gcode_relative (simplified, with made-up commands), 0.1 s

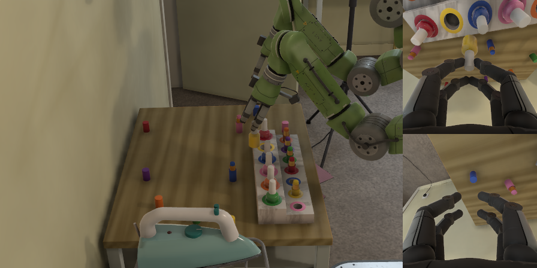R 441 -345 140, 35 -9 -93, 24 97 0, 27, tips 18 -22 147, 18 22 147, -18 21 146, -18 -22 147. L 489 -23 157, 42 -8 -91, 20 98 1, 11, tips 18 12 146, 18 -15 146, -18 -7 143, -18 4 143. Base. Camera 530 1343 946, 6 -85 -52, -100 -4 -5

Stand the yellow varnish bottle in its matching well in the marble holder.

T1 G91 G1 X-0.5 Y-17.4 Z-1.7 A-0.5 B0.0 C-1.1 S27.8
T2 G91 G1 X-10.5 Y-10.8 Z-5.3 A0.0 B0.2 C-0.6 S0.0
